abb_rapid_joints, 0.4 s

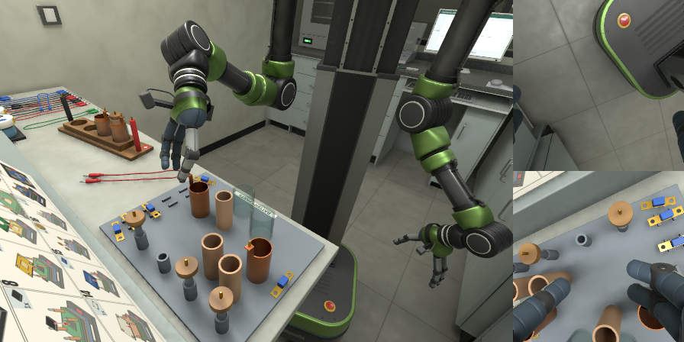R joints 20 -7 128 41 -84 110, 494 -284 1050, 39 -8 -92, -57 -80 -18, 49, tips 0 -33 145, 12 33 146, -12 32 147. L joints 46 -12 69 -1 -106 0, 166 315 674, -11 -10 -99, -69 -71 15, 126, tips 0 75 145, 12 -74 147, -12 -74 147. Torso joints 733. Base. Camera 842 -7 1337, -79 -26 -56, -35 94 6
T_ROB_R: MoveAbsJ [19.8,-7.2,128.4,41.1,-84.3,109.6], vmax, fine, tool0;
T_ROB_R: g_MoveTo 48.7;
T_ROB_R: Set_thumb [0.0,-33.3,145.4];
T_ROB_R: Set_index [11.5,32.6,146.5];
T_ROB_R: Set_middle [-11.5,32.4,146.6];
T_ROB_L: MoveAbsJ [46.2,-11.7,69.3,-1.0,-106.0,-0.3], vmax, fine, tool0;
T_ROB_L: g_MoveTo 126.1;
T_ROB_L: Set_thumb [0.0,75.2,145.4];
T_ROB_L: Set_index [11.5,-74.1,146.5];
T_ROB_L: Set_middle [-11.5,-74.1,146.5];
Set_torso [732.5];
Set_base [0.0,0.0,0.0];

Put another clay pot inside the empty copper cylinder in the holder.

T_ROB_R: MoveAbsJ [-0.9,7.3,115.1,14.6,-82.6,160.1], vmax, fine, tool0;
T_ROB_R: g_MoveTo 48.5;
T_ROB_R: Set_thumb [0.0,-33.4,145.0];
T_ROB_R: Set_index [11.5,32.0,146.4];
T_ROB_R: Set_middle [-11.5,32.5,147.2];
Set_base [0.1,0.2,0.0];
